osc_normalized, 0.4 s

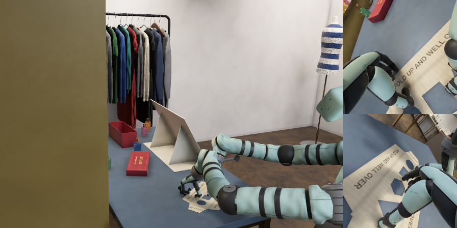R 627 -45 8, 1 -1 -100, -9 100 -2, 63, tips 13 -12 102, 13 90 103, 5 37 62. L 675 64 0, -14 -2 -99, -99 -9 14, 25, tips 13 -13 90, 13 -66 90, 5 -37 63. Base. Camera 39 1166 707, 54 -80 -27, -82 -57 3

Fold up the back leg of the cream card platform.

[0.000, 0.000, 0.000, 0.000, 0.000, 0.000, -0.19, 0.000, -0.011, -0.004, 0.007, -0.031, 0.004, 0.000, 0.000, 0.000, -0.038, -0.007, 0.005, 0.000, 0.000, 0.000, 0.39, 0.000, 0.000, 0.000, -0.001, 0.015, 0.007, 0.000, 0.000, 0.000, 0.000, 0.000, 0.000]
